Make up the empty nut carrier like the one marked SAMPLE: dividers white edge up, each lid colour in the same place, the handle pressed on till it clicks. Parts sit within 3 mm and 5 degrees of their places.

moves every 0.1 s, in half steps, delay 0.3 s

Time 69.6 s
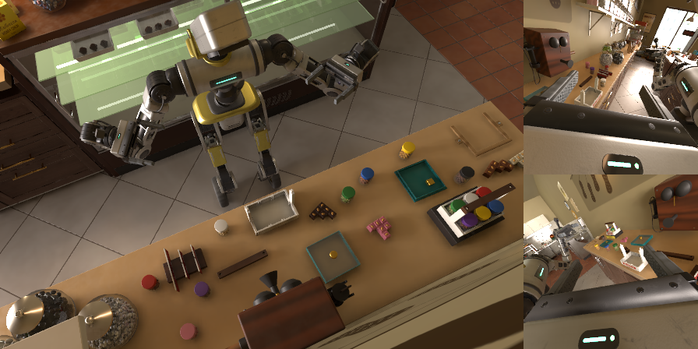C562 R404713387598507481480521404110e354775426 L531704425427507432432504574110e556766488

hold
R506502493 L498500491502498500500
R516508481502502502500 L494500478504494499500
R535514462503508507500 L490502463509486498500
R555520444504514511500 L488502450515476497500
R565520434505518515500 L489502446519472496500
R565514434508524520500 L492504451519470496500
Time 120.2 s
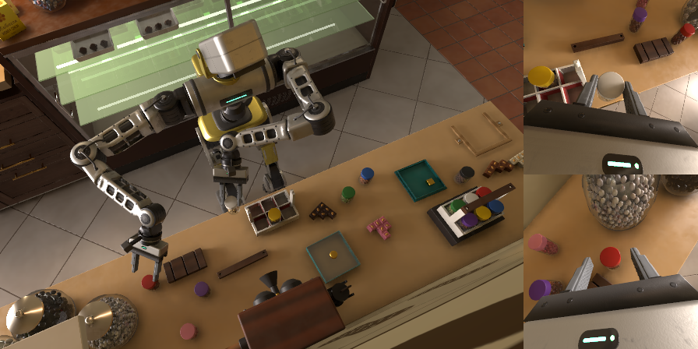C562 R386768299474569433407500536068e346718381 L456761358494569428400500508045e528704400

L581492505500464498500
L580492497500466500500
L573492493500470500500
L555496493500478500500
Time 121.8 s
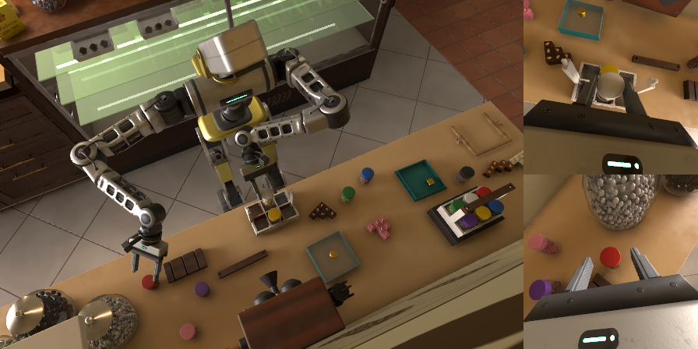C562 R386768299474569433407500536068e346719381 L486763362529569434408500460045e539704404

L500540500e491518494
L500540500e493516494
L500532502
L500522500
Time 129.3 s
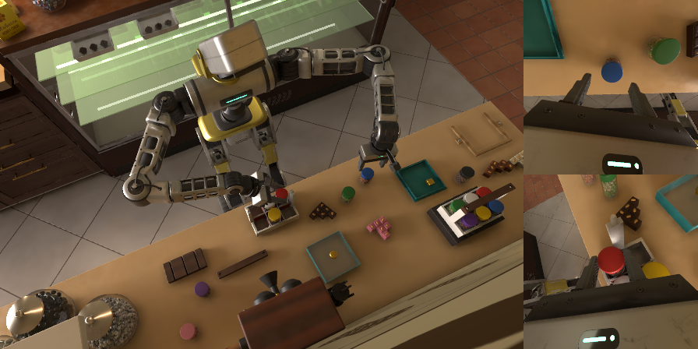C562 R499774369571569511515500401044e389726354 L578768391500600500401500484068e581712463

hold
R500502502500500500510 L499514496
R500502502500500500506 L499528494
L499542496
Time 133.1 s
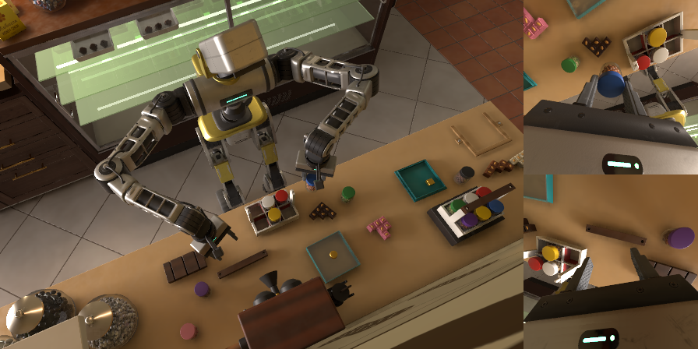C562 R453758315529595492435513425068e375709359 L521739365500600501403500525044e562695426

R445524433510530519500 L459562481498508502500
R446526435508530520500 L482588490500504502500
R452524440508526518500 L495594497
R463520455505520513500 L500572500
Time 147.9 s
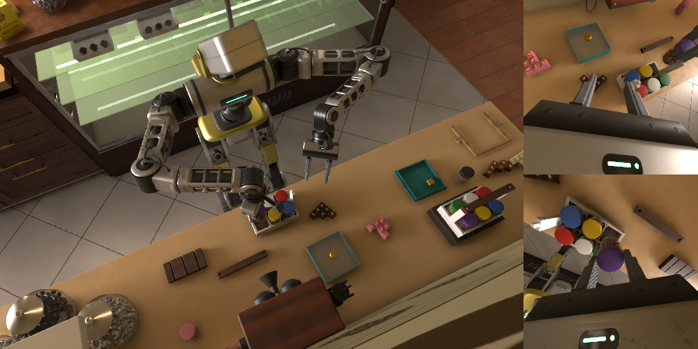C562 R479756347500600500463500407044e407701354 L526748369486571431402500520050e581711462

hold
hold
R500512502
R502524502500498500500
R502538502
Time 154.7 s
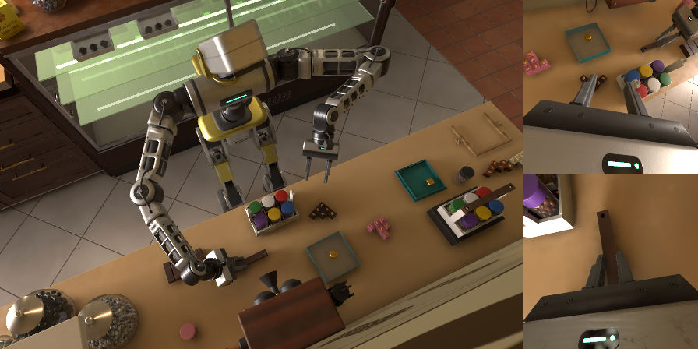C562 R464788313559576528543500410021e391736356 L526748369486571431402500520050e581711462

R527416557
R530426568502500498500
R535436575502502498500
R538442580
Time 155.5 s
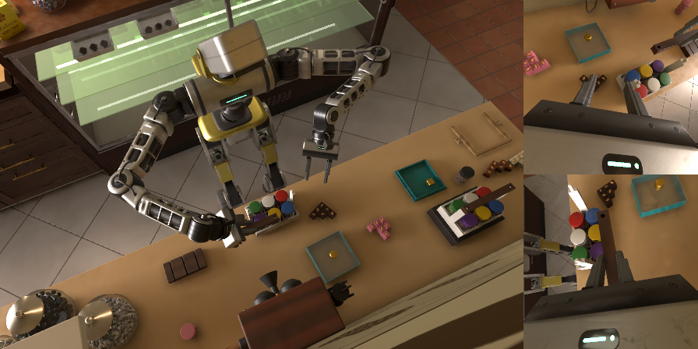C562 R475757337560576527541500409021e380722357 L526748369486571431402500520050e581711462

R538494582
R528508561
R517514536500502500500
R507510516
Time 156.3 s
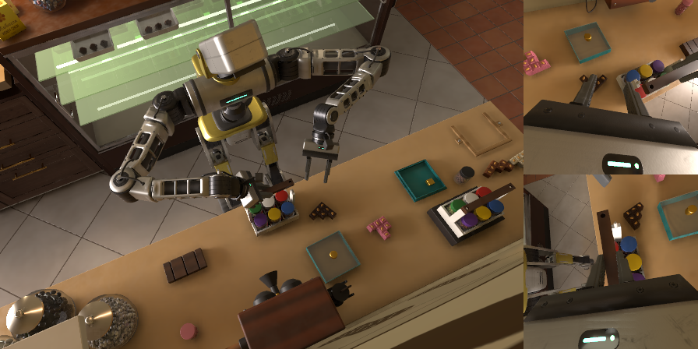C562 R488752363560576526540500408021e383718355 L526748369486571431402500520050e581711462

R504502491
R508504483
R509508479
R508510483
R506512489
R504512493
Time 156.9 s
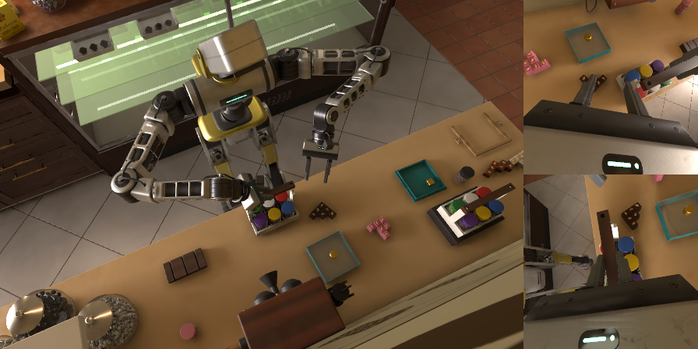C562 R489753361560576526540500408021e384719355 L526748369486571431402500520050e581711462

R501512496
R500514500
R500514500
R500512500e500498500
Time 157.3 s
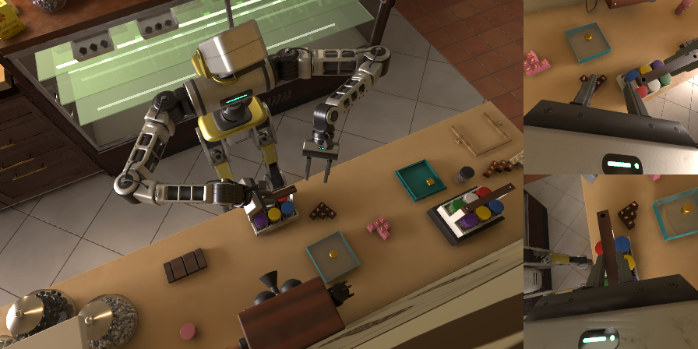C562 R490756358560576526540500408021e386720355 L526748369486571431402500520050e581711462

R500506500
hold
hold
R500506500
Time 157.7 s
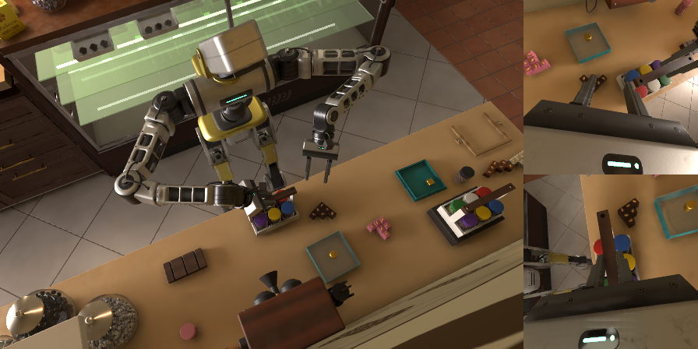C562 R490758358560576526540500408021e386721355 L526748369486571431402500520050e581711462

R500510500
R500514500
R500520500
R500526500
R498530500
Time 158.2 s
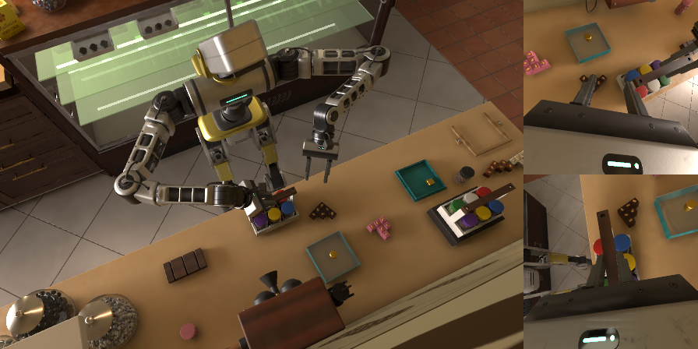C562 R490759358560576526540500408021e386721355 L526748369486571431402500520050e581711462

R500530500
hold
hold
R500520500
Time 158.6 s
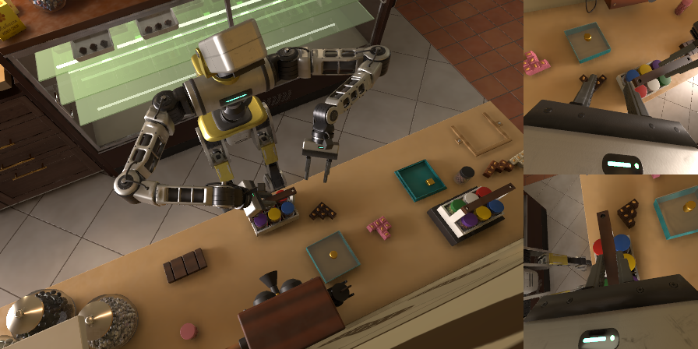C562 R490759358562574526539499408021e385722355 L526748370486571431402500520050e581711462

R500512500
R500504500
R500496500
hold
R500494500
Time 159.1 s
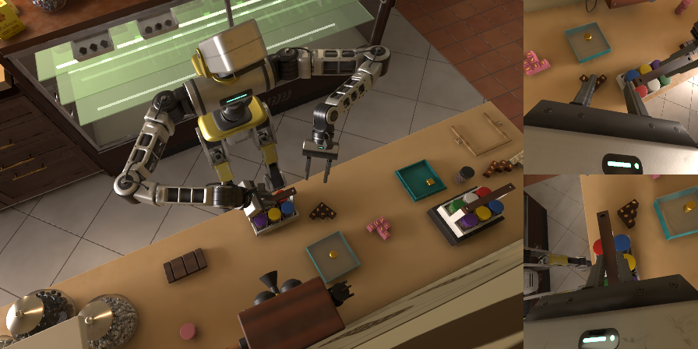C562 R490759358561575526539499408021e385722355 L526748369486571431402500520050e581711462

hold
hold
hold
R500500500
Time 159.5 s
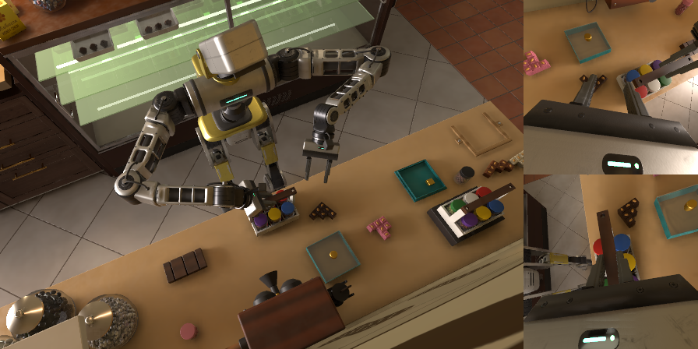C562 R490759358560576526540500408021e386721355 L526748369486571431402500520050e581711462

hold
hold
hold
hold
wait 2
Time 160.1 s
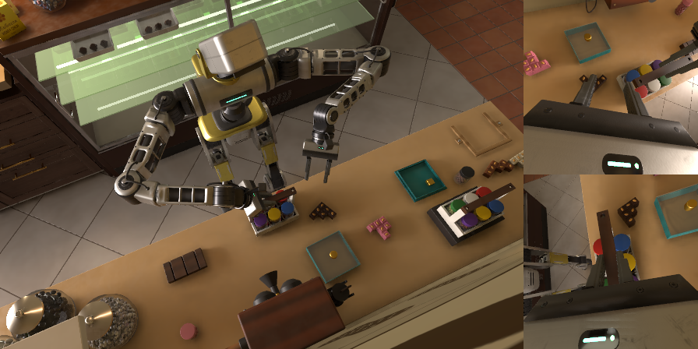C562 R490759358560576526540500408021e385721355 L526748369486571431402500520050e581711462

hold
R500500500500500500519
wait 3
R500498500
R500480502
R496460499500500500530
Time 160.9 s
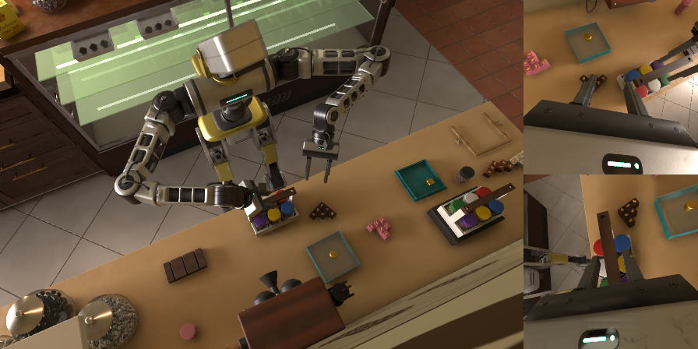C562 R490759358560576526540500408040e385721355 L526748369486571431402500520050e581711462

R477442491
R459428483
R447424478
R446430476
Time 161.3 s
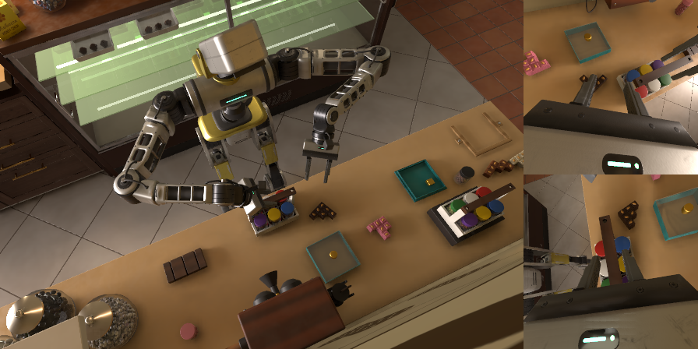C562 R490755358560576526540500408042e385720355 L526748369486571431402500520050e581711462

R457448481
R474468488
R489484496
hold
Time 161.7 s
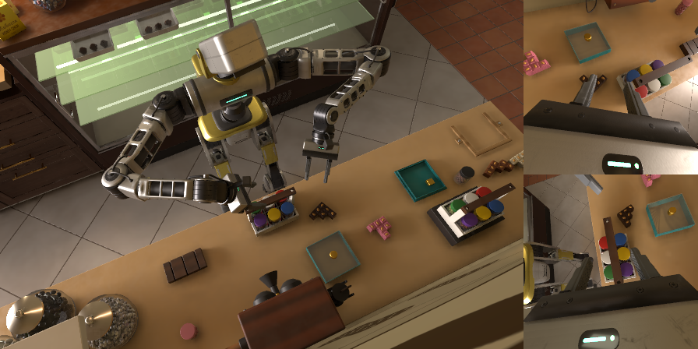C562 R479739354560576526540500408070e378714357 L526748369486571431402500520050e581711462

hold
hold
hold
hold
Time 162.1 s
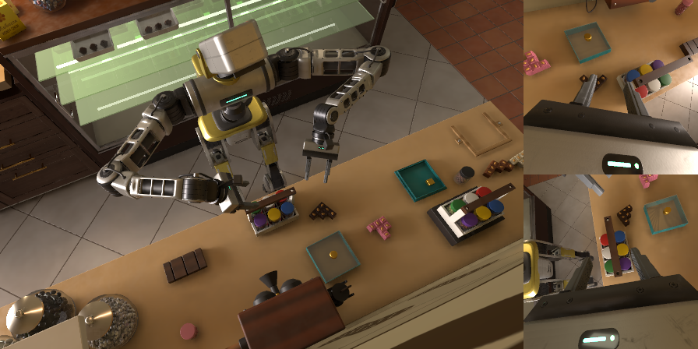C562 R475734353560576526540500408070e376713358 L526748369486571431402500520050e581711462

hold
hold
hold
hold
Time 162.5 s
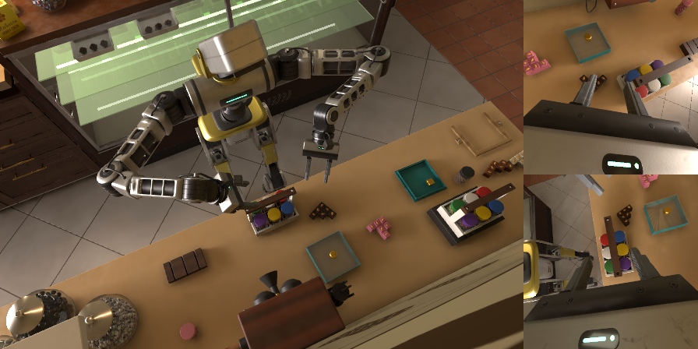C562 R475734353560576526540500408070e376713358 L526748369486571431402500520050e581711462

hold
hold
hold
hold
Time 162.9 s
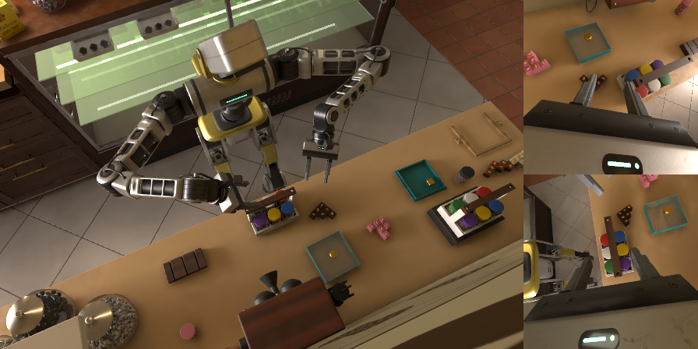C562 R475734353560576526540500408070e376713358 L526748369486571431402500520050e581711462

done
